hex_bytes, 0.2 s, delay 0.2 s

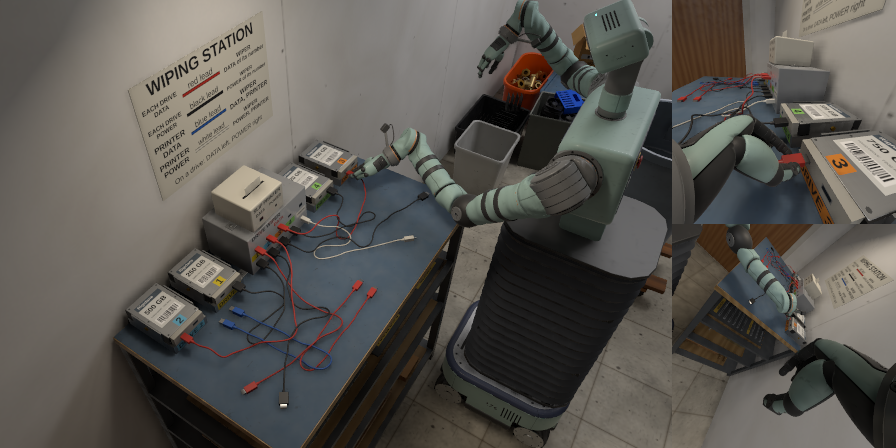R 475 900 1551, -9 98 15, -84 0 -54, 19, tips 12 17 104, 12 61 105, 6 36 62. L 50 1086 1280, -69 64 34, 46 3 89, 4, tips 13 -28 104, 13 -51 104, 5 -38 52. Base. Camera 1132, 0 71 70, 100 0 0

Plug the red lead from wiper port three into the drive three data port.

800800800800800800C4780080080080080080080080080080C80A80784D831728FFF800800800800800800800800800800800800
